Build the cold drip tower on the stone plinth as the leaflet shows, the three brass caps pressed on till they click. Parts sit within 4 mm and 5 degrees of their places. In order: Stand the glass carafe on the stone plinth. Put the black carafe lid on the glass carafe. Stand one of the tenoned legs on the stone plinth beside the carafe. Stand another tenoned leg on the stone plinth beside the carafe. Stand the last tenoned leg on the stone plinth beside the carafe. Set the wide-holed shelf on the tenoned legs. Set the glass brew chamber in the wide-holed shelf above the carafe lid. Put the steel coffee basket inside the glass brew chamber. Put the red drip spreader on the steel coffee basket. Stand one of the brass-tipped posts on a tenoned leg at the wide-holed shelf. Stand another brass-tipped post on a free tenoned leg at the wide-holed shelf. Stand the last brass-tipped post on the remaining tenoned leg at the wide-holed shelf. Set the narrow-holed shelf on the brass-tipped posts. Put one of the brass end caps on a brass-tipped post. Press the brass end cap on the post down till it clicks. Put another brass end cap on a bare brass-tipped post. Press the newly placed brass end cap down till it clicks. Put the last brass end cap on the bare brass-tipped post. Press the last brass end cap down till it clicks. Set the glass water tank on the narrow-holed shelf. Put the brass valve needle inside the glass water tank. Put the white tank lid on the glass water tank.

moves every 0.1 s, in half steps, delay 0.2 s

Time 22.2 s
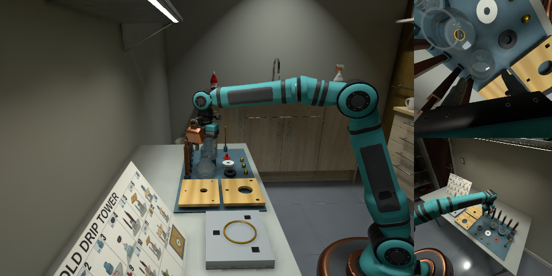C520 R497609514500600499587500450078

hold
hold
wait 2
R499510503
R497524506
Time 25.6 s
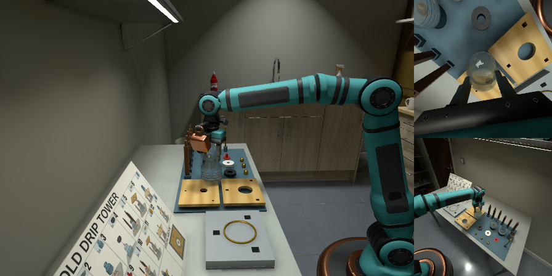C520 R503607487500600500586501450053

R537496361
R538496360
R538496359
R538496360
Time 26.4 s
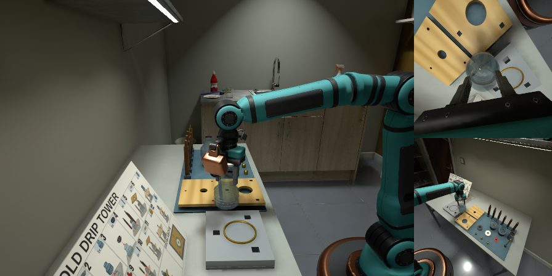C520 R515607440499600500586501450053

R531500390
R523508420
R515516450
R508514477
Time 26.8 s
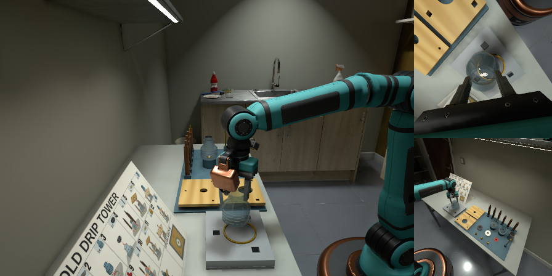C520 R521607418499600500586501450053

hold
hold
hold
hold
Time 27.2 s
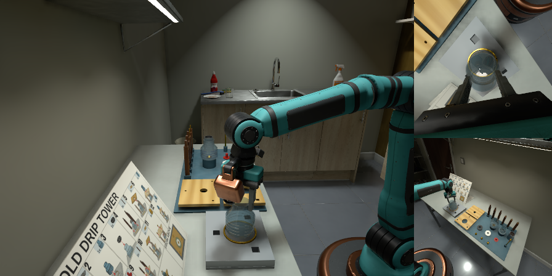C520 R523610412500600500586500450053

hold
R502496503
R503496505
hold
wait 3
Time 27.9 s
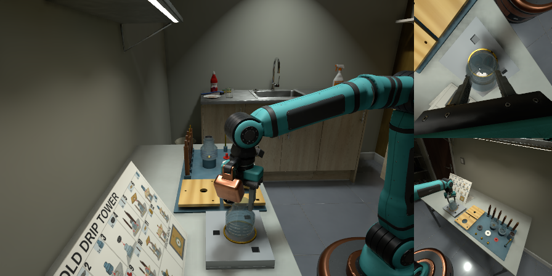C520 R523610412500600500586500450053

R503500501
R502504499
R502508499
R503510501
R503510501
R504508502
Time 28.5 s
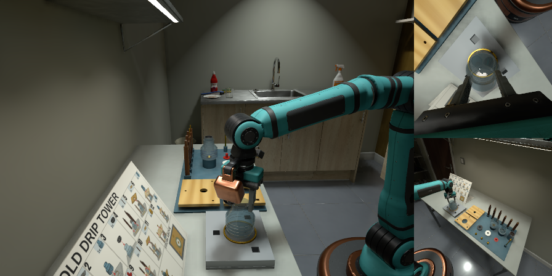C520 R523611412500600500586500450053

R501506502
hold
hold
R503500501500500500518
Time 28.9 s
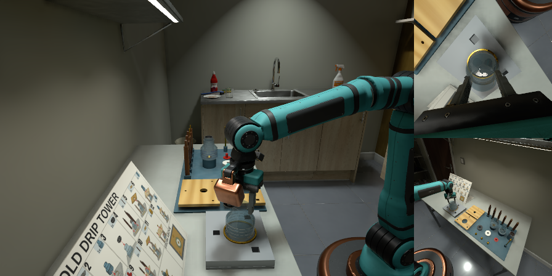C520 R523613412500600500586500450053

hold
hold
hold
R501492502
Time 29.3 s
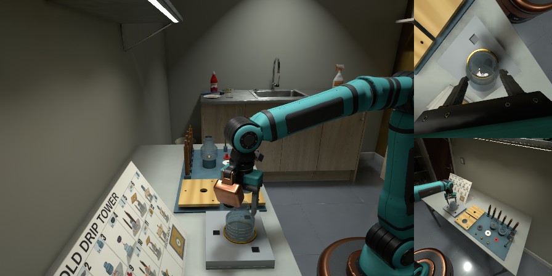C520 R523613412500600500586500450071

R501474502
R501452506
R503436521
R502432543498502501500
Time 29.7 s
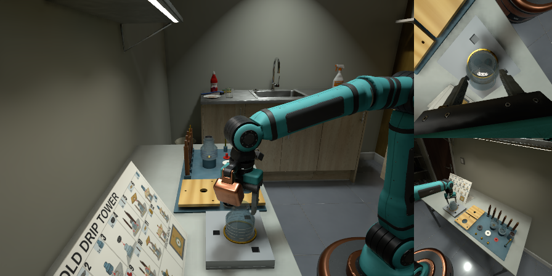C520 R523611412500600500586500450071

R504450579500506500500
R503474607500512500500
R504498628500516500500
R505514636500518500507
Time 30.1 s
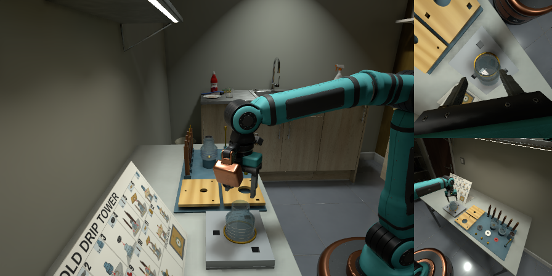C520 R523602420500600499586500448071

R505522638501520502500
R507526639503520501500
R505528638503522500500
R505526639502522499500
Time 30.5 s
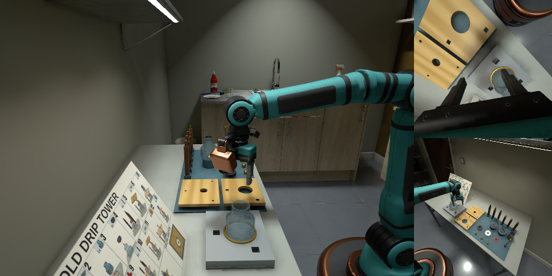C520 R523604442500600499580500439078

R503528638500524500500
R504528639500524500500
R504528637501524501500
R505526639503524500500
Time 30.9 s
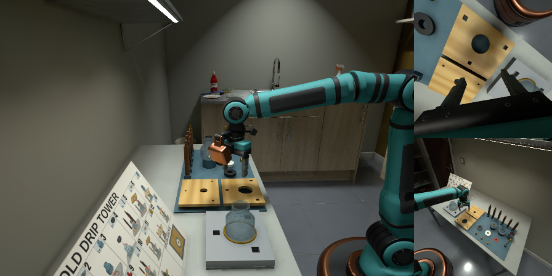C520 R523609465500600499571499430078

R504526639503522500500
R503528639503522500500
R502532636503520500500
R503538631502518501500
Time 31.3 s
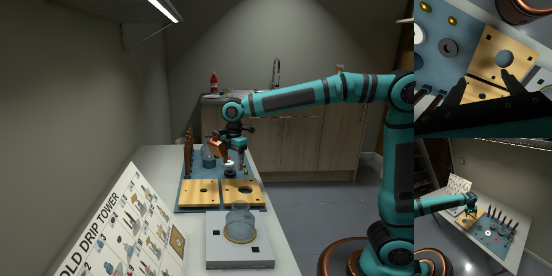C520 R524614488500600499561499421078

R503548612502514501500
R504556589502512501500
R502554558
R502546532
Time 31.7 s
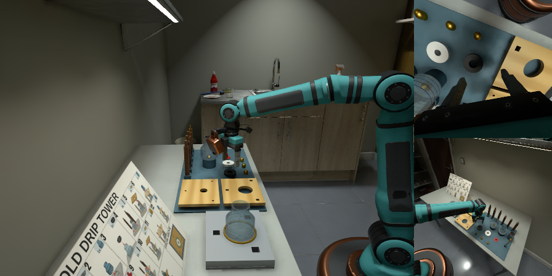C520 R524621509500600499552500415078

R502526513
hold
hold
hold
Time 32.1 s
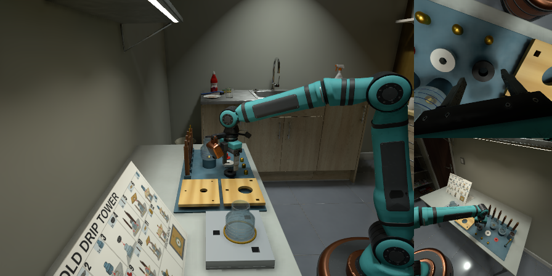C520 R524628515500600500550500414078

hold
R501498498
R499500497
R500500496
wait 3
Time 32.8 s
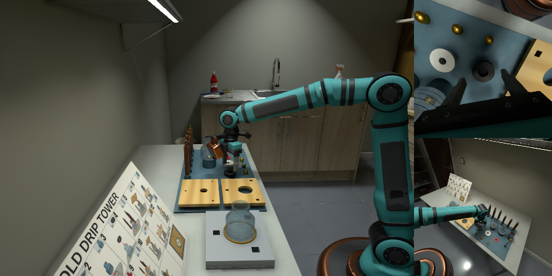C520 R524629515499600500550500414078

R501516498
R501534498
R501544498
R501540498
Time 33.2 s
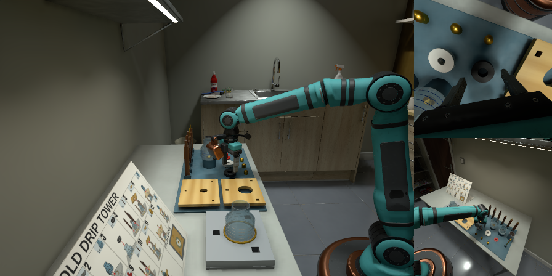C520 R524630515499600500550500414078

R501526498
hold
hold
hold
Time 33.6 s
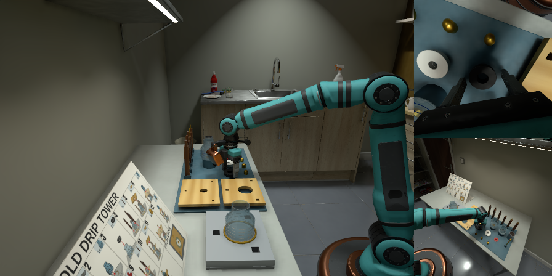C520 R524637514500600500550500414078

R503498499500502500474
hold
hold
hold
R500484496
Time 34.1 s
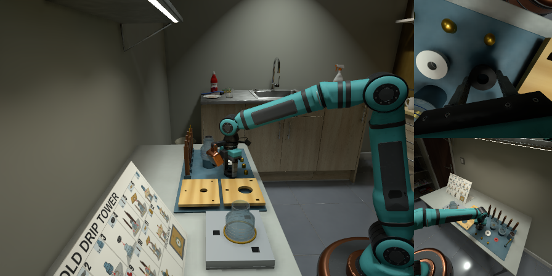C520 R524637514500600500550500413055

R501462491500500500496
R500438468
R502422436
R500424403
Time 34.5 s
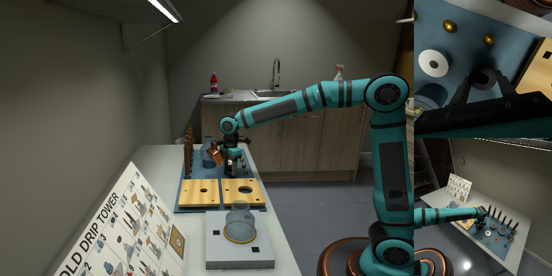C520 R524634514500600500550500413055

R500432380
R500446367
R499456361
R500460359
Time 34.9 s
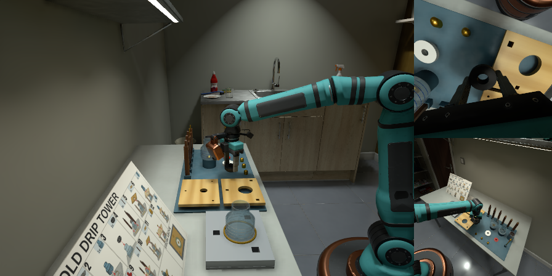C520 R524622498500600500550501413055

R500462359
R500462359
R501462358
R501462358
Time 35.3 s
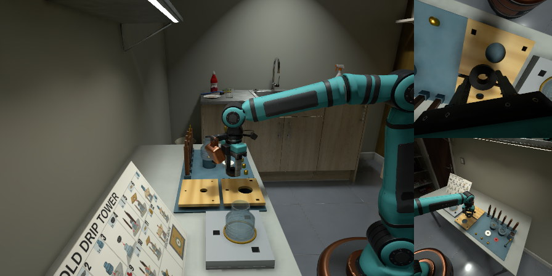C520 R523615475500600501550501413055

R500462359
R500462359
R500462359
R498462358
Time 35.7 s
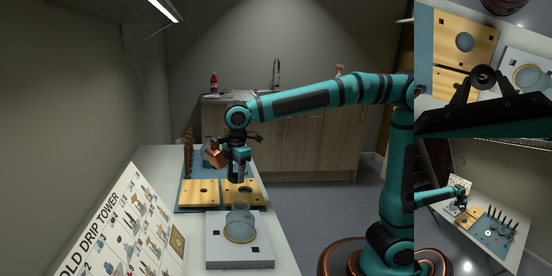C520 R523609451500600501550501413055

R500462359
R500470367
R500480380
R500496408
